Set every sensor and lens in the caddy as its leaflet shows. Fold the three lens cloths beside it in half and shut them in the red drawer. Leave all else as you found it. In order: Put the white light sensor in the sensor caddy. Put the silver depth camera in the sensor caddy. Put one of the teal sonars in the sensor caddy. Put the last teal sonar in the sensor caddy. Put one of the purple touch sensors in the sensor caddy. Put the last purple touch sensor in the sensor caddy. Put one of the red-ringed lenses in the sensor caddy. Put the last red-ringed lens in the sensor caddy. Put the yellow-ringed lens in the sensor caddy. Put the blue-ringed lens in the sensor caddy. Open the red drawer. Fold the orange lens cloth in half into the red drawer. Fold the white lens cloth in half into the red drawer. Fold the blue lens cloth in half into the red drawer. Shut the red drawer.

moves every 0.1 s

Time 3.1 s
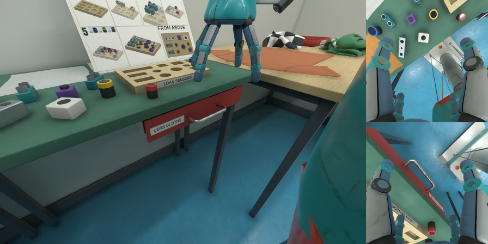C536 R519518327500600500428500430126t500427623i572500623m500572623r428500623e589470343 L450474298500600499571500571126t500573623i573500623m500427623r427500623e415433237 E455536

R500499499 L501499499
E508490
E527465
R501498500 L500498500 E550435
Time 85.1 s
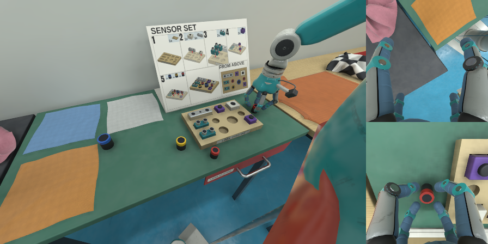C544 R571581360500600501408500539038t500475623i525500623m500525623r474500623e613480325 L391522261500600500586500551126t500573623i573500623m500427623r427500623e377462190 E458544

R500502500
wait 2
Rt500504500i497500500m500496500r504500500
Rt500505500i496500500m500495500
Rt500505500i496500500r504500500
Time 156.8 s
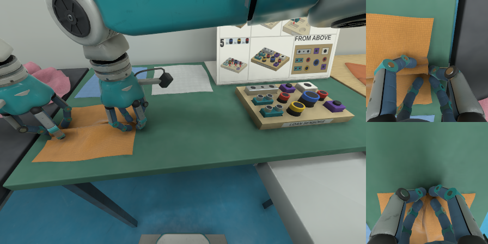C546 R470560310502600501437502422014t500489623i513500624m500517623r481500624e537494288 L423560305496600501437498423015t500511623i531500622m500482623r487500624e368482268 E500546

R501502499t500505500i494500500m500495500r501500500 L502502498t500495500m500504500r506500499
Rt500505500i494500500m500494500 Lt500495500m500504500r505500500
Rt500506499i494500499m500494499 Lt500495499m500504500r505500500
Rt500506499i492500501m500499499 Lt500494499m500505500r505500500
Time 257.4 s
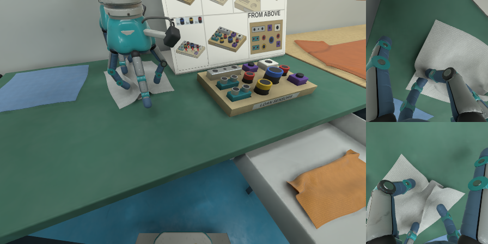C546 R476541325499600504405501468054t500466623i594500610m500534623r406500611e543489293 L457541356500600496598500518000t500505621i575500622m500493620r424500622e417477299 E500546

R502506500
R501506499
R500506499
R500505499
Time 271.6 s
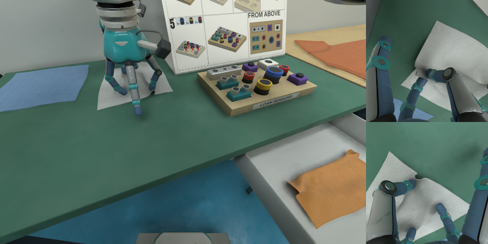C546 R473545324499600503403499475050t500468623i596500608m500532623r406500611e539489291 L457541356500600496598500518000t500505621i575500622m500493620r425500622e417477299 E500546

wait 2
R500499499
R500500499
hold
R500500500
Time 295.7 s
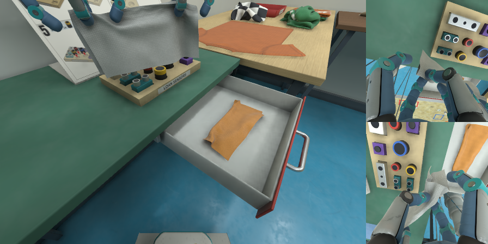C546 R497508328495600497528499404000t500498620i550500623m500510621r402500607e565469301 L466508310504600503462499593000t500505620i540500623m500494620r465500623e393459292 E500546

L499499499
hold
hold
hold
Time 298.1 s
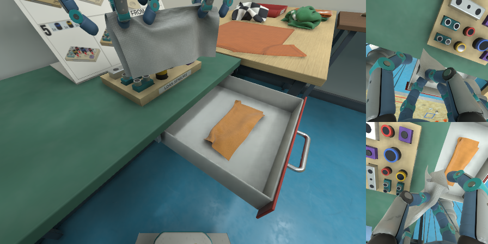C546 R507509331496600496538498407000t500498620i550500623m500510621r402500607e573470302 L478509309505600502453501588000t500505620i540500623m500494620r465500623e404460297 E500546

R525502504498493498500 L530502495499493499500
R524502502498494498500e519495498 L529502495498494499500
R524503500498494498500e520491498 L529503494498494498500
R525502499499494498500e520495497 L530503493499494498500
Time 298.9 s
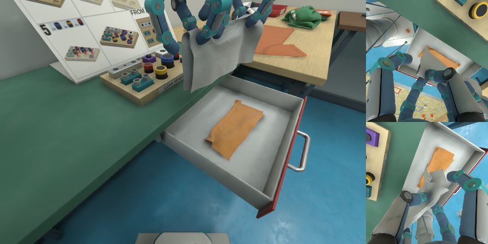C546 R530513330503599490553490416000t500498620i550500623m500510621r402500607e589469299 L505513304510599498438508578000t500505620i540500623m500494620r465500623e427463302 E500546

R526505493498497498500e520497494 L528505490498497497500
R526506492498497497500e520490494 L527506489498497497500
R524506491498497497500 L527507488497497497500
R524506491497498497500 L526507488497498497500
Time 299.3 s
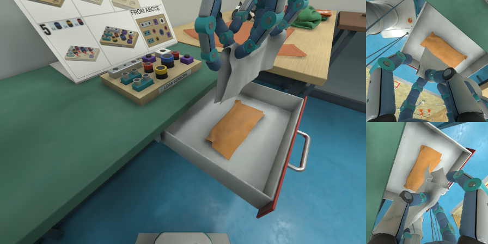C546 R539515327507599488556486419000t500498620i550500623m500510621r402500607e598467297 L516515300513599495435513575000t500505620i540500623m500494620r465500623e437466301 E500546

R525507490497498497500 L526507488497498496500
R524508489497498496500 L526508487497498496500
R524508488497498496500 L525509486497498496500
R524509487497499496500 L524509485497499496500
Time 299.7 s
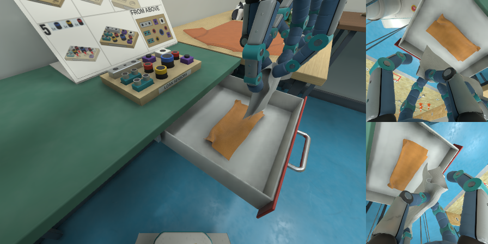C546 R552520322513598483558478421000t500498620i550500623m500510621r402500607e605468293 L529520294520598491434520572000t500505620i540500623m500494620r465500623e445470300 E500546

R523510485497499496500 L523510484497499496500
R522510484496499495500e512498493 L522510483497500495500
R522510483496500495500e512491493 L521510482496500495500
R521510483496500495500e513492492 L521511482496500495500
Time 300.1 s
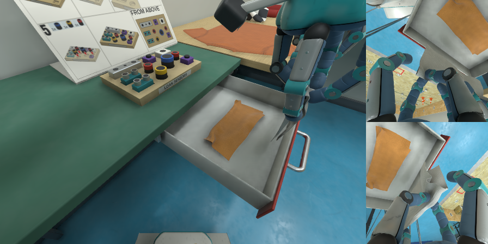C546 R562525315520595478556470423000t500498620i550500623m500510621r402500607e611467289 L539525287526595486435528571000t500505620i540500623m500494620r465500623e452475298 E500546

R521512483496500495500 L521512482496500494500
R520515484495500494500 L519515483495500493500
R517517486494500493500 L516518485494500493500
R510519491494500492500 L510519490494500492500
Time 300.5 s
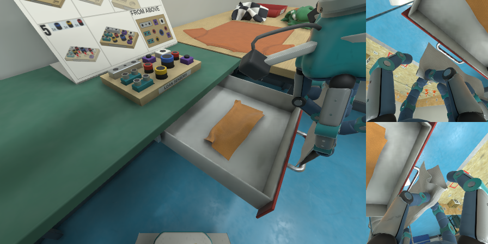C546 R570532309529591470553459426000t500498620i550500623m500510621r402500607e615469287 L547532281535591479438540568000t500505620i540500623m500494620r465500623e456482295 E500546

R505519495495500492500e489507507 L505518495495500492500
R502514498496500494500e489502507 L501515498496500494500
R500509499497500497500e491499506 L500510499497500496500
L500505499
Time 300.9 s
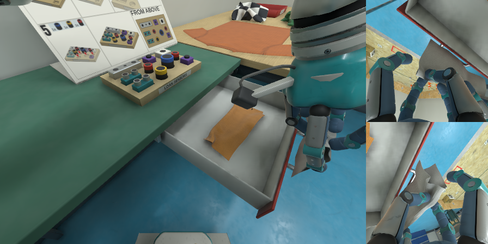C546 R571538308536587465550451428000t500498620i550500623m500510621r402500607e611471290 L548538280542587474442548565000t500505620i540500623m500494620r465500623e453490293 E500546

R500500499500500499500
hold
hold
R500499500
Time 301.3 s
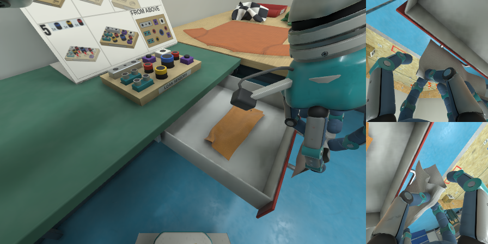C546 R571538308536586465549450428000t500498620i550500623m500510621r402500607e610470290 L548539280543587474442548565000t500505620i540500623m500494620r465500623e453491293 E500546

hold
hold
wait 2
R499500500 L498500500499500499500
R497502502499500499500 L496501502
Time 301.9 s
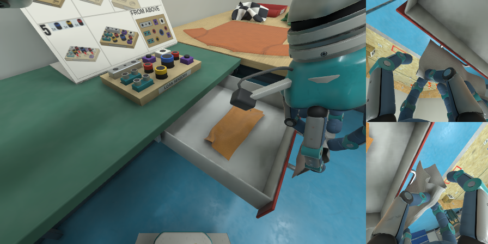C546 R570539308536586465549451428000t500498620i550500623m500510621r402500607e610471290 L548539280543586473442549565000t500505620i540500623m500494620r465500623e453491293 E500546

R494505504498500498500 L494504504498501498500
R493507506498500497500 L492506505498501497500
R491508507498500497500 L490508506498500497500
R489509508498499498500e479504510 L489510507498500498500
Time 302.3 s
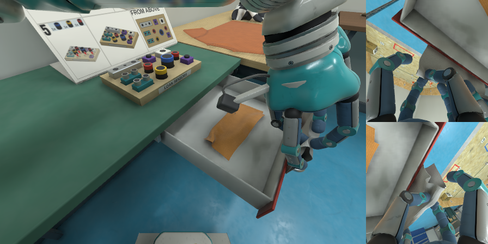C546 R567542311539584462547446430000t500498620i550500623m500510621r402500607e604474293 L544542282546584471444553564000t500505620i540500623m500494620r465500623e448494293 E500546

R488510509498499498500e479499509 L488510509498500498500
R488509509e478502509 L488510509
R488509509e482505506 L487509509499500499500
R488509509500500499500 L488509508
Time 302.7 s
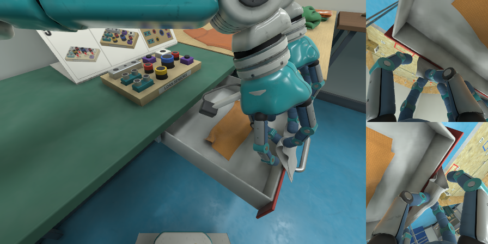C546 R563546314541582461547444432000t500498620i550500623m500510621r402500607e595475297 L540546286548582469445555563000t500505620i540500623m500494620r465500623e443498293 E500546

R487508510500500500500 L487508509
R487507510501500501500 L487508509501500501500
R487507509502500502500 L487507509502500503500
R488507509503500504500 L487507509503500504500
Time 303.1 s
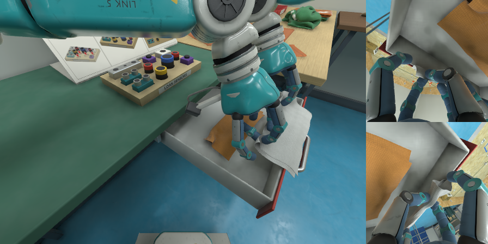C546 R556551319541583462547445431000t500498620i550500623m500510621r402500607e588478298 L534551291547583470445554563000t500505620i540500623m500494620r465500623e438499293 E500546

R488507509504500505500 L488507509504500505500
R488507509505500506500 L488507509505500505500
R488507509505500506500 L488507509505500506500
R488506509505500506500 L488507508505500506500
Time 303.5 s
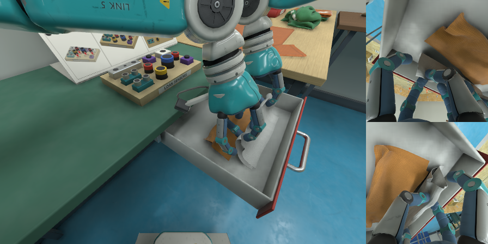C546 R552554323534588466551452428000t500498620i550500623m500510621r402500607e585480298 L529554295541588474441547566000t500505620i540500623m500494620r465500623e437497294 E500546

R489506508506500507500 L490507507505500507500
R491507506506500507500 L491507506505500507500
R492507505505500507500 L492507505505500507500
R493507505505500507500 L493507505505500506500
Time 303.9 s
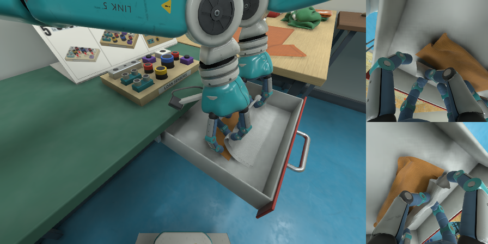C546 R547558327526593473555463425000t500498620i550500623m500510621r402500607e586482298 L524558298532593481437536569000t500505620i540500623m500494620r465500623e438495295 E500546

R494506505505500506500 L493507504506500506500
R495505504505500506500 L494506504506500507500
R495504503505500506500 L495504503505500506500
R496503502504500505500 L497503502504500505500
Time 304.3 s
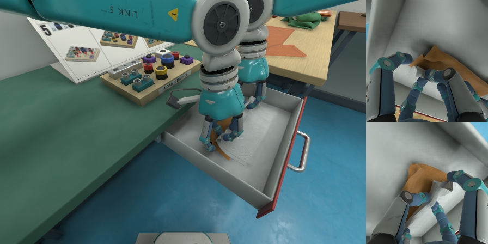C546 R544561329516597481558476422000t500498620i550500623m500510621r402500607e588484297 L521561301522597490434523572000t500505620i540500623m500494620r465500623e440493295 E500546

R497502501503500504500 L498502500502500504500
R499501500502500503500 L498501500502500502500
hold
hold
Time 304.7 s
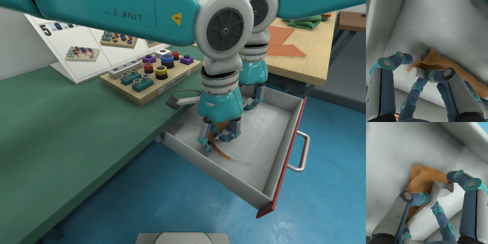C546 R543563330511598484559481422000t500498620i550500623m500510621r402500607e590484296 L520563301518598492433518572000t500505620i540500623m500494620r465500623e441492295 E500546

hold
Rt500489501m500500502
R500498500
Rt500488502
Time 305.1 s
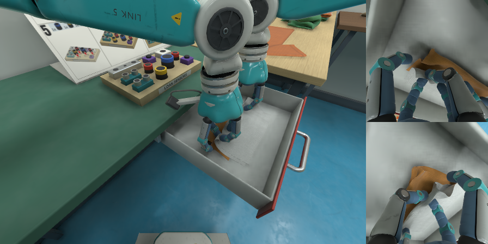C546 R543563330511598484559480422003t500493620i550500623m500510622r402500607e590484296 L520563301518598492433518572000t500505620i540500623m500494620r465500623e441492295 E500546

Rt500485503
Rt500488503
hold
hold
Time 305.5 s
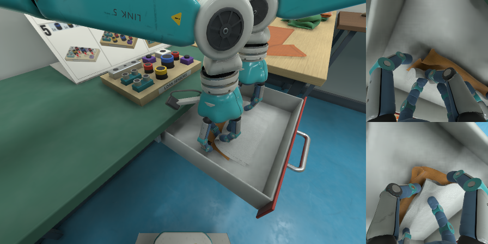C546 R543562330511598484559480422021t500476623i550500623m500510623r402500607e590484296 L520563301518598492433518572000t500505620i540500623m500494620r465500623e441492295 E500546

hold
hold
hold
Lt500508501m500496503
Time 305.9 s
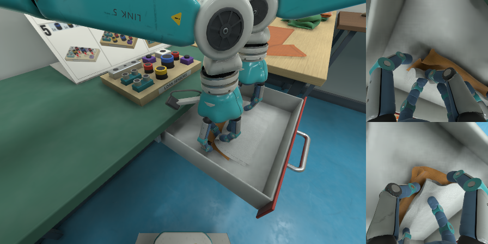C546 R543562330511598484559480422022t500476624i550500623m500510623r402500607e590484296 L520563301518598492433518572000t500505620i540500623m500494620r465500623e441492295 E500546

Lt500512501
R500499499 Lt500512502
Lt500514503
Lt500510502
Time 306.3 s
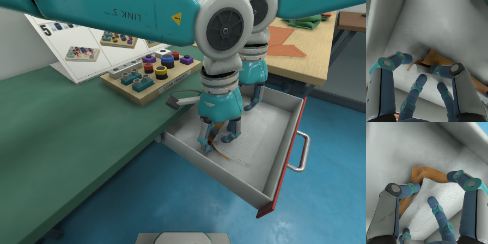C546 R543563330511598484559480422022t500476624i550500623m500510623r402500607e590484296 L520563301518598492433518572014t500518622i540500623m500491623r465500623e441492295 E500546

hold
hold
hold
hold
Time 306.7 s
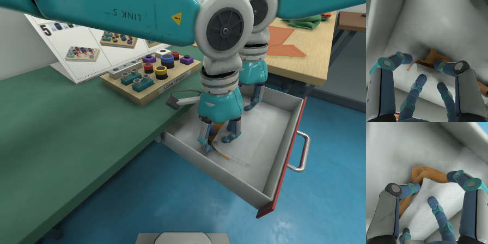C546 R543563330511598484559480422022t500476624i550500623m500510623r402500607e590484296 L520563301518598492433518572021t500525623i540500623m500490623r465500623e441492295 E500546

R499499499501500501500 L500500500501500502500
R499501499502500502500 L500502500502500503500
R499502500504501504500 L499502501503500504500
R498502501505501505500 L497502502504500506500
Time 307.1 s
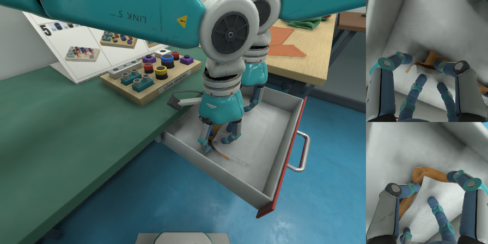C546 R542563330508599487559485421022t500476624i550500623m500510623r402500607e592485296 L520564302515599495433514573021t500525623i540500623m500490623r465500623e443492295 E500546

R496500502505500506500 L497501502505500506500
R495499503505500506500 L497500502506500506500
R495499503505500506500 L495499503505500506500
R495498503504500506500 L495498504504500506500
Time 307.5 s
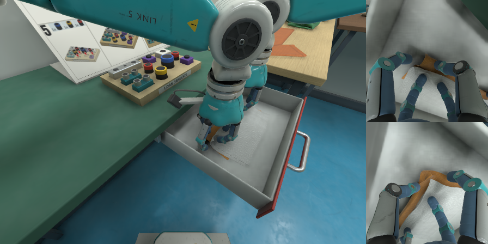C546 R541564331501600494560494420022t500476624i550500623m500510623r402500607e595486294 L518564303506600502432503573021t500525623i540500623m500490623r465500623e446490295 E500546

R496496502503500504500 L496496502503500504500
R498493501502500502500 L498494500
R499491500e501493502 L498492500
R500491500 L499491500
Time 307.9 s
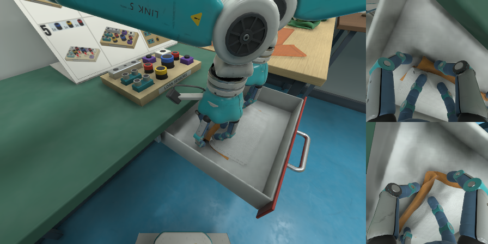C546 R539562333496600498560501420022t500476624i550500623m500510623r402500607e597484294 L517562304502600505432498573021t500525623i540500623m500490623r465500623e447488296 E500546

R500493500 L500493500
R500494499 L500494499
R501492498 L501492498
R503489498 L502489497
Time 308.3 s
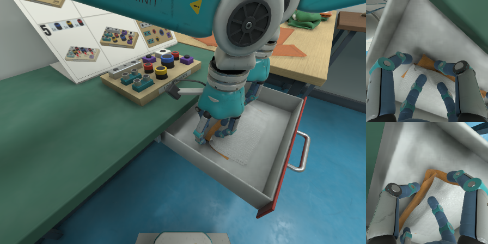C546 R539559332496600497560501420022t500476624i550500623m500510623r402500607e598483294 L517560304502600505432498573021t500525623i540500623m500490623r465500623e447487296 E500546

R504484498499500499500 L503484496
R506479498 L502479495500501499500
R506474497499501499500 L501474496
R505472497500502500500 L500472496499502500500
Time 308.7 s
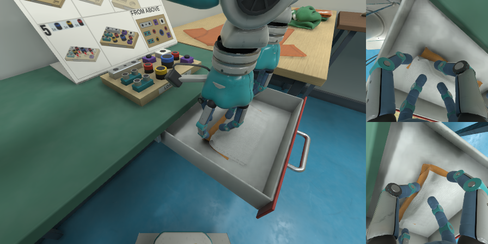C546 R542551332497600496559499420022t500476624i550500623m500510623r402500607e601478294 L518551303503600505433498574021t500525623i540500623m500490623r465500623e446482298 E500546

R504471498500504500500 L498472497499504500500
R503472498500505500500 L496472499500505500500
R502474498500507500500 L493474501500507500500
R503478496499509500500 L491478502500509500500
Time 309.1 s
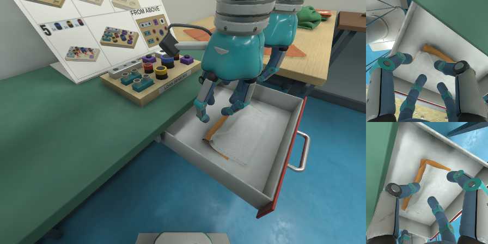C546 R543540331496600497553499415022t500476624i550500623m500510623r402500607e604472293 L516540302503600504438499579021t500525623i540500623m500490623r465500623e443476300 E500546

R501484496500508500500 L492484502500508500500
R500489497500506499500 L495489502500506500500
L498494501
hold
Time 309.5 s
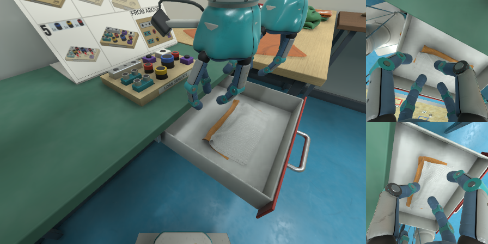C546 R543535330497600497545499411022t500476624i550500623m500510623r402500607e605470293 L514535303504600503446499584021t500525623i540500623m500490623r465500623e440473300 E500546

R500499499
hold
R500498499t500504500i521500499m500510500r502500502 L499499499t500497500i523500501m500488500r475500502
R500495499500501501500t500495500i543500489m500519500 L497497500500502500500t500505500i552500489m500480500r444500490
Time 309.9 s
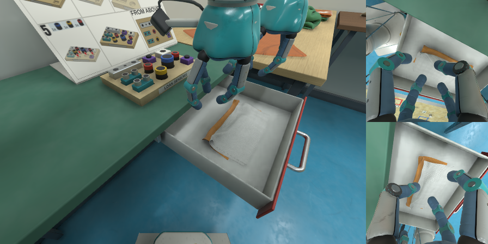C546 R543535330497600497545498411022t500476624i554500624m500512623r402500607e605470293 L513535303504600503446499584023t500524623i544500624m500488623r460500624e440473300 E500546

R499492498500503501500t500489500i541500486m500523500 L495494501500504500500t500511500i546500489m500477500r445500485
R497488497500505500500i523500489 L491489502500507500500t500510500i529500488
R495485496500507500500i509500493 L487485504500510500500i512500492r487500491
R495483495501509500500i505500496e501489500 L484482506501512500500i507500494r494500495
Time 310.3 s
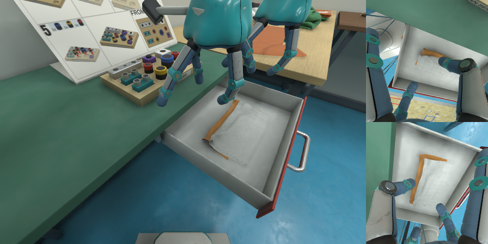C546 R542532329496600497540499408052t500467624i592500612m500532623r404500609e606468293 L510532304504600503453499588053t500534623i589500614m500468623r408500612e436470301 E500546

R495482494500509500500 L484482506501513500500i506500496
R494482494500510500500 L484482507500513500500i503500498
R493483494500510500500 L483484508500513500500i502500499
R492485494500511500500 L483485509500513500500
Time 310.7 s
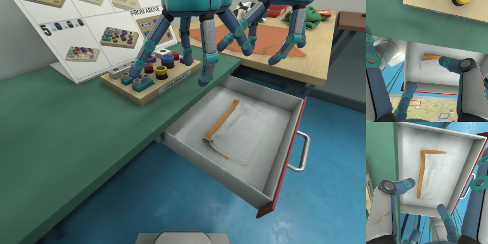C546 R540525327495600498527499404056t500466624i596500609m500535623r404500609e605463293 L504525308505600502470499595056t500534623i596500609m500465623r404500609e428466302 E500546

R492486494500511500500 L483486509500513500500
R492487494500511500500 L484487509500513501500
R491487494500512500500 L484487510501513501500
R490487494500512500500 L484487511500513500500
